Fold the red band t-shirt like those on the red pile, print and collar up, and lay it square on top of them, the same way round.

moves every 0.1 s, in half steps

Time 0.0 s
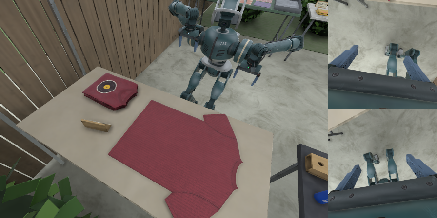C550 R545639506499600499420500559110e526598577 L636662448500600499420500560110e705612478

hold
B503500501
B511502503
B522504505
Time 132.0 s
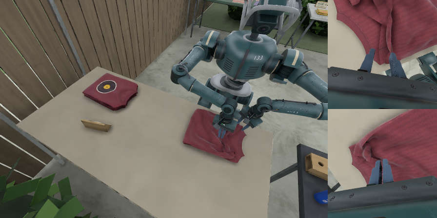C550 R585691361507598482417516554000e524627418 L619690377487599507459488590036e695619350

R462500535502496492500 L462502491498532510500
R462500535500496491500 L459504494496530509500
R460502539500496491500 L458504496496530509500
R459504540500496491500 L456504495497530507500
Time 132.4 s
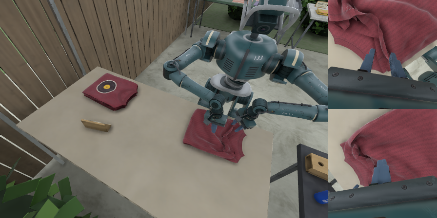C550 R577691368513598482417520552000e513628428 L611691376483598508479489597036e689621348

R460506543500496491500 L456506495497530507503
R460508543500496491500 L458508496498530510500
R461508541500496491500 L460508497498528510500e469502496
R464510539500496491500 L462508496496528509500
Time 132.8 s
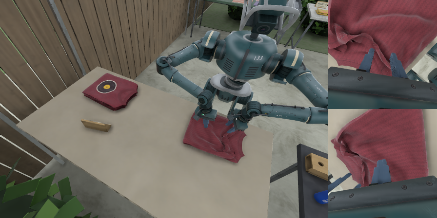C550 R568693377520596482417526549000e504630441 L601692375479597510503490599039e682622347

R468512536500496491500 L464508497497528507500
R472512531499496493500 L470510497497526507500
R475512526499498493500 L472512498497524507500
R479514521499498493500 L477512498498524508500
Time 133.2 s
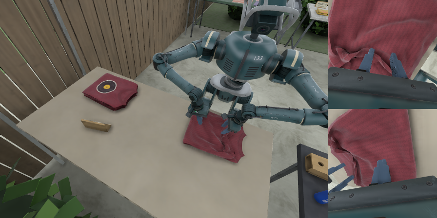C550 R562695385526595482417532546000e499631453 L594694374475596512524494597039e677623347

R486514516499496493500 L481510498498522508500
R490514511501498494500 L485512500497518507500
R492518507500498496500 L488518501497516505500
R494524504 L491526500498512504500
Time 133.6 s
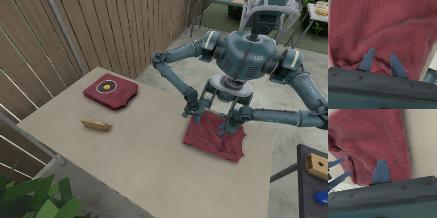C550 R559698388532593482418536545000e498633458 L590697374473595515539497592039e675626347

R497532501 L492530498500510504500
R499536502 L496532500500508504500
R497532501 L496530500498506504500
R500520500 L497518501499504502500
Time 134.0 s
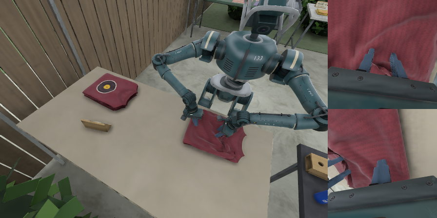C550 R558706389532593482418537544000e499636458 L588704374471594516547499588039e674630347

hold
R500500500
hold
hold
R498504499
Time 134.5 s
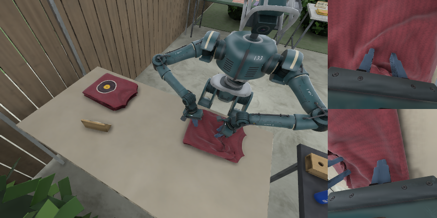C550 R558707389532593482418537544000e499637458 L588705374471594516547499588039e674631347

R498510499501500498500e502498496
R500512500
R501510498
R500512500
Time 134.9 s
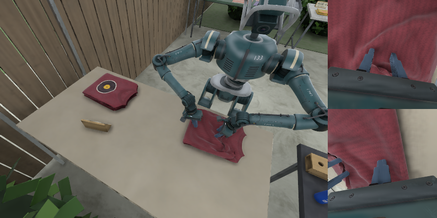C550 R558709388533593483418537544000e499637457 L588705374470594516547499588039e673630347

R500512500
R500512500
R500510500
R500510500
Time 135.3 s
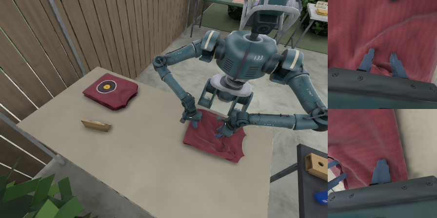C550 R557712388533593483418537544000e499638457 L588705374471594516547499588039e673630347

R500512500
R500512500
R500508500
R500504500
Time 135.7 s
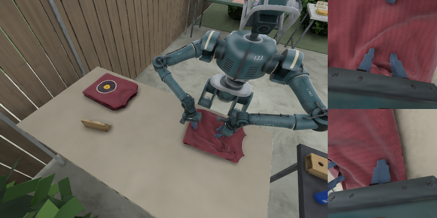C550 R558714388533593482418537544000e500639457 L588705374470594516547499588039e673630347

hold
R500500500
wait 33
R500502500 L503512499
R500504500 L508522497499500502500
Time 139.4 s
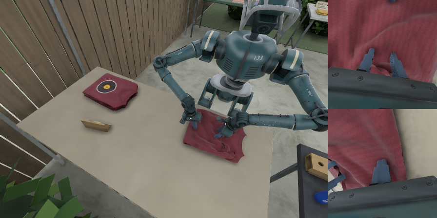C550 R557714388533593483418537544000e500639457 L588706374470594516547499588039e674631347

L513522491
L517516488500500500503
L523512484500500500500
L527508484500500500507
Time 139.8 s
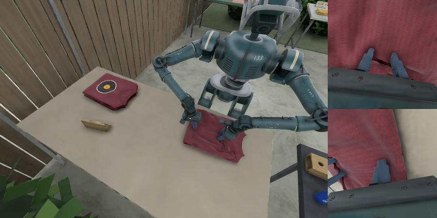C550 R557714388533593482418537544000e500639457 L592710371470594516547500588046e677633348

L530504483
L528504482500500500508
L528502482
L529502480500500500509
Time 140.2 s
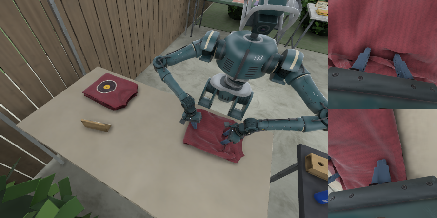C550 R558714388533593482418537544000e500639457 L599710367470594516547500588060e684632349

L527500480
L527502480500500500510
L527502480
L527500480501500498511
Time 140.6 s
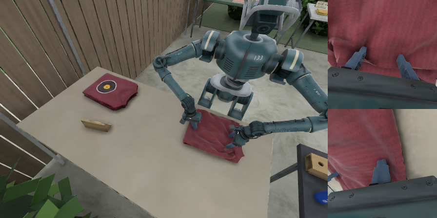C550 R558714388533593482418537544000e500639457 L605711363470594516547500588078e691632350

L527500480e524490505
L527502480500500500512e520490505
L527504480
L527502480500500500510
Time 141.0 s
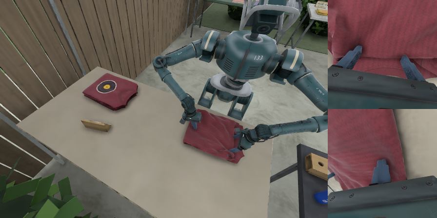C550 R558714388533593482418537544000e500639457 L611711358470594516547500588099e696630351

L527502480
L527502480500500500505
L529500480
L528500482
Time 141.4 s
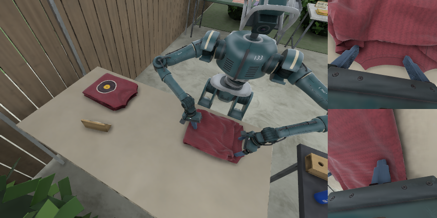C550 R558714388533593482418537544000e500639457 L617711354470594516547500588108e702629353

L527498484
L527492484
L524476487497500496500
L518458489497500492492
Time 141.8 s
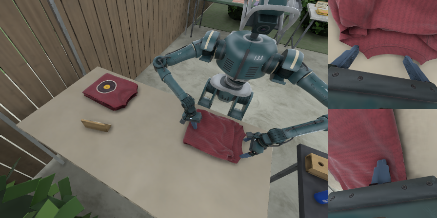C550 R558714388533593482418537544000e500639457 L623707351471595515547500588107e707628355

L505444494496500489500
L491436500494500489487e486468491
L478438505493500488500e472466485
L472446507494500489500e466470482
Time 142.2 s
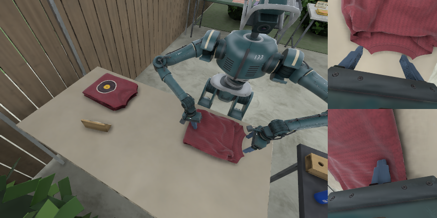C550 R558714388533593482418537544000e500639457 L620694351479597511547500588090e705621354

L481468507497500492500
hold
hold
hold
hold
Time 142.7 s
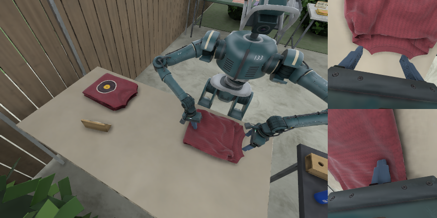C550 R557714388533593482418537544000e500639457 L619691352482598510547500588090e702619352

hold
R502492501503504499500 L499500497500504500500
R501480503504508500510 L497500496497506501500
R502470501504510500507 L495498496497508501500
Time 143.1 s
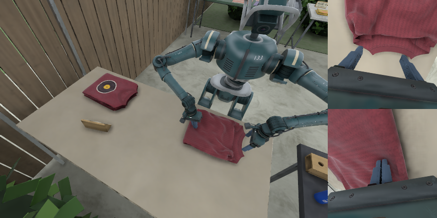C550 R558711389532593483420536548005e499638457 L619691351482598510550501587090e701619352

R504466502504512500500 L497498496499508502500
R504466502506512501500 L497498496500510500500
R504466502506512501505 L497500496498510499500
R505466503505512503500 L496500494497510501500
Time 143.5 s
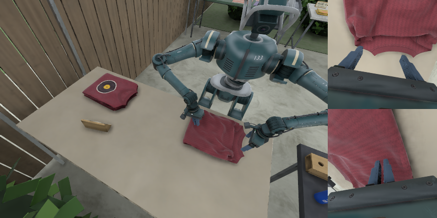C550 R558704389531594484424534556008e499635457 L618691351482598510555501583090e700619352

R505470503505514503500 L496498494497510501497
R507474503506514501500 L496498494497512501500
R507480503506516501505 L496498494497512501500
R508484502506520501500 L495500496497512501500
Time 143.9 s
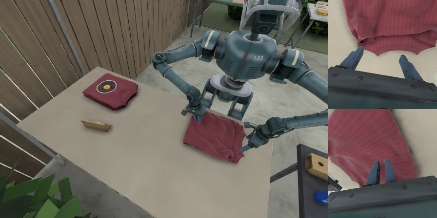C550 R560698390528595485431531565013e499633456 L617691349482598510562504578087e700619352

R510488502506524501503 L495500496497512501500
R513490501509528500500 L496500494497514501500
R514492502509528500503 L496498494497514501500
R518492504506530501500 L496498494497514501500
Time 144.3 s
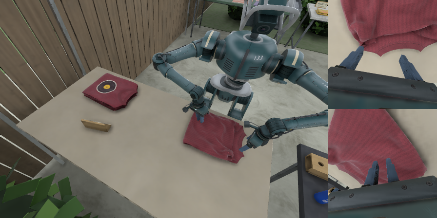C550 R563696390524596485448526581019e499632453 L616690348483598509571506570087e698619351

R521492503506530501503 L496500494497514501497
R523490502508530502500 L496500494497516501500
R525492503508532502504 L494500493497516501500
R529492505508534502500 L494500493497516501500
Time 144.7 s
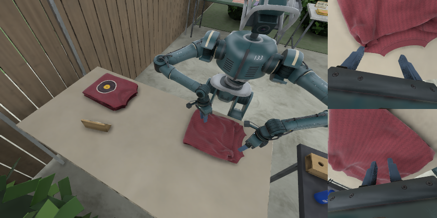C550 R568694391519597484469521593026e501632449 L615690346483598509579508561084e697619351

R530492503508534502504 L496498494497516501500
R532492502508534502500e517496464 L496498494497516501500
R534494503509534500503 L494500493496516500500
R537494502509534500500 L494500493496516500500
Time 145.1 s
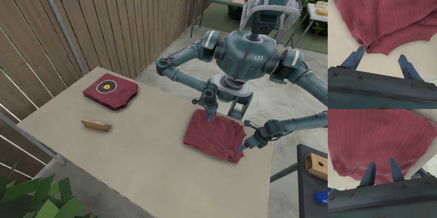C550 R576692391515598486494515599033e505632441 L614690345484598509586509550084e696620350

R539494503508536502504 L496500494497516501497
R539496503510536502500 L496500494497518501500e495496496
R539496503511536501504 L496500494497518501500
R539496501509536500500 L496500494496518503500
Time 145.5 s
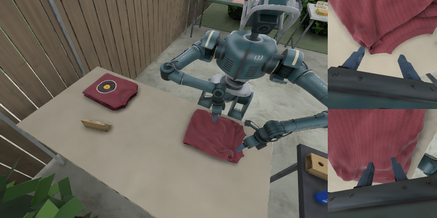C550 R584691392511599490521508597041e511634432 L613690344484598509592511538081e694619350

R541496502508538502504 L496502494496518503500
R541498502508538502500 L496500494496518500500
R539498503508536502504 L495500496496518500500
R537498502508536502500 L495500496497516501497
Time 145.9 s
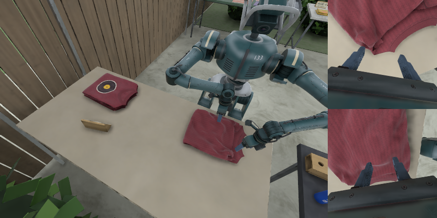C550 R593690392507599493548503588049e519635424 L612690343485599508596513525081e693619349

R537500502508536502503 L496502494498516499500
R535500501508538502500 L496504494498518499500
R533500500505538503500 L495504497497518501500
R532500497503538504500 L495502497497518501500
